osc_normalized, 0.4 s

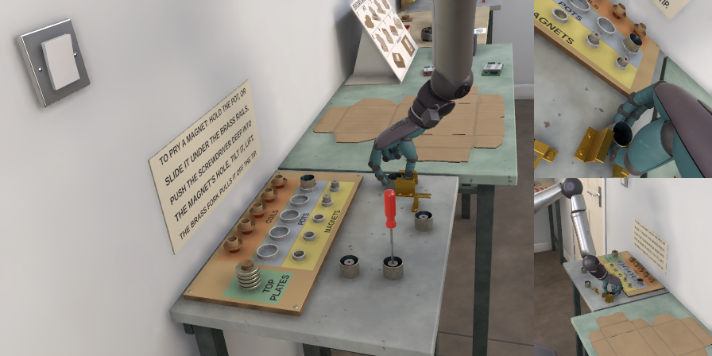R 521 -216 13, 0 0 -100, 100 9 0, 26, tips 15 26 124, 24 66 125, 7 68 125, -10 40 61, -21 40 54. Base. Camera 242 772 554, 46 -77 -44, -88 -44 -15

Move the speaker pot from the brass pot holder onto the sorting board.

[0.101, 0.023, 0.172, 0.000, 0.000, 0.000, 0.76, -0.003, 0.008, -0.001, 0.000, 0.000, 0.000, 0.000, 0.000, 0.000, 0.001, 0.006, -0.015, -0.006, 0.005, -0.013, 0.000, 0.000, 0.000]
